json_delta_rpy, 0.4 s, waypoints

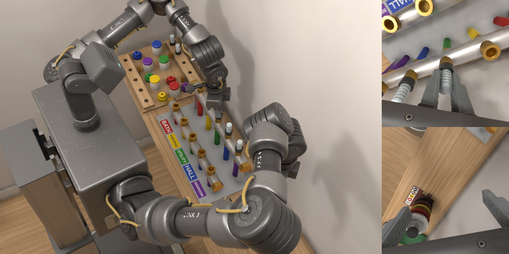R 404 -335 388, 0 0 -100, 76 65 0, 110. L 493 61 197, 10 -9 -99, 67 74 0, 17. Base. Camera -54 -722 1422, 28 51 -81, 87 -50 -1

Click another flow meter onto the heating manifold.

{"right": {"position": {"x": 1.8, "y": -0.3, "z": -0.8}, "rotation": {"roll": 0.0, "pitch": 0.1, "yaw": 0.0}}, "left": {"position": {"x": 0.1, "y": -0.2, "z": -14.2}, "rotation": {"roll": 0.0, "pitch": 0.4, "yaw": -0.1}, "grip": 0.08}}
